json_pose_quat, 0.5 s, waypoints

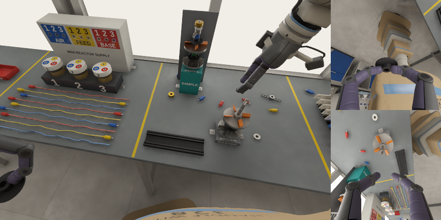R 352 -299 271, 18 18 -97, -71 70 0, 24, tips 0 -21 146, 0 20 147. L 212 217 282, -39 -15 -91, 36 -93 0, 16, tips 0 18 129, 0 -15 130. Base. Head -14 52. Camera 92 -19 567, 60 -15 -79, -24 -97 0
{"right": {"position": [0.352, -0.299, 0.271], "rotation": [0.119, -0.382, 0.915, 0.048], "gripper": 0.024, "thumb": [0.000, -0.021, 0.146], "index": [0.000, 0.020, 0.147]}, "left": {"position": [0.212, 0.217, 0.282], "rotation": [0.041, 0.960, 0.179, -0.213], "gripper": 0.016, "thumb": [0.000, 0.018, 0.129], "index": [0.000, -0.015, 0.130]}, "base": [0.000, 0.000, 0.000], "head": [-0.245, 0.906]}

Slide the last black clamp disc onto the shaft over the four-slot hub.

{"right": {"position": [0.352, -0.298, 0.272]}, "left": {"position": [0.211, 0.218, 0.282], "rotation": [0.040, 0.960, 0.178, -0.214], "gripper": 0.001, "thumb": [0.000, 0.009, 0.125], "index": [0.000, 0.000, 0.121]}, "base": [0.001, -0.001, -0.049], "head": [-0.246, 0.903]}
